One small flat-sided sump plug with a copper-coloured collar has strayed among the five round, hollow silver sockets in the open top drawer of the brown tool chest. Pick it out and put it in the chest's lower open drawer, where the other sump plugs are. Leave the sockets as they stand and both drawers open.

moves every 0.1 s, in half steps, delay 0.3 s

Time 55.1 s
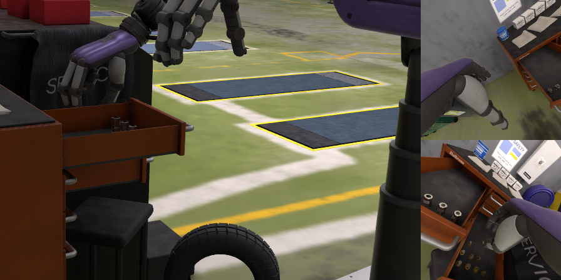C516 R426622721485599493415484451036t526551717i541613719m511613719r483571616l463568604e504494845 L501557609500600500578500563168t526518716i537318718m507317719r478316713l451319680e599492532

hold
hold
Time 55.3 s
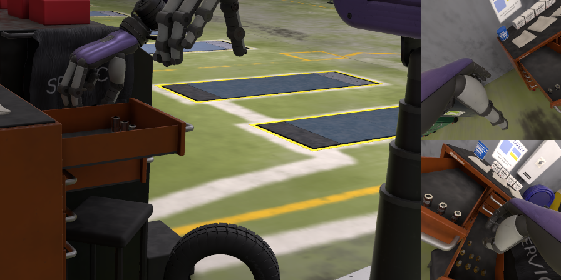C516 R426622721485599493415484451036t526551717i541613719m511613719r483571616l463568604e504494845 L501557609500600500578500563168t526518716i537318718m507317719r478316713l451319680e599492532

hold
hold
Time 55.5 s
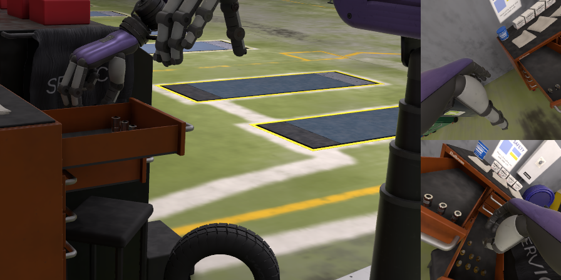C516 R426622721485599493415484451036t526551717i541613719m511613719r483571616l463568604e504494845 L501557609500600500578500563168t526518716i537318718m507317719r478316713l451319680e599492532

hold
hold
